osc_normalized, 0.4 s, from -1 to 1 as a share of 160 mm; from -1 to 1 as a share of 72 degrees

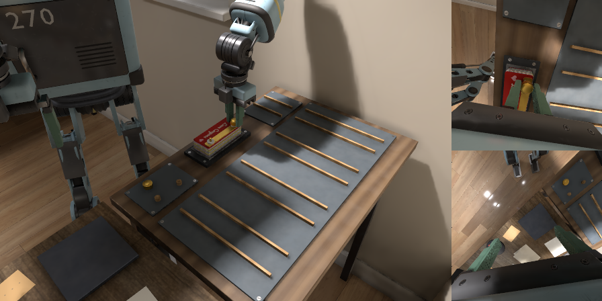R 425 -80 255, 0 0 -100, 0 100 0, 110. L 220 385 64, 0 0 -100, 89 46 0, 24. Base. Camera 976 110 627, -73 24 -64, 32 95 -2

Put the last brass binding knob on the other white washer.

[0.000, 0.000, 0.000, 0.000, 0.000, 0.000, -1.00, -0.001, 0.000, 0.031, 0.000, 0.000, 0.000, 0.39, 0.000, 0.000, 0.000]
